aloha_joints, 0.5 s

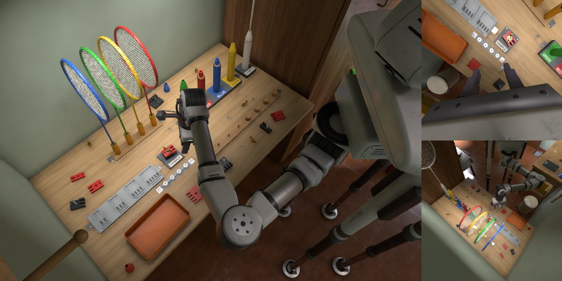R joints -47 93 81 124 93 95 94, 662 -95 216, 19 3 -98, 17 -99 0, 52. Torso joints 607. Base. Camera 574 429 1092, 0 -52 -85, -100 0 0
[-0.825, 1.631, 1.409, 2.168, 1.624, 1.657, 1.637, 0.47, 0.607, 0.000, 0.000, 0.000]

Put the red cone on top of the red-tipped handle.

[-1.076, 1.576, 1.468, 2.096, 1.736, 1.580, 1.933, 0.47, 0.608, 0.000, 0.000, 0.000]
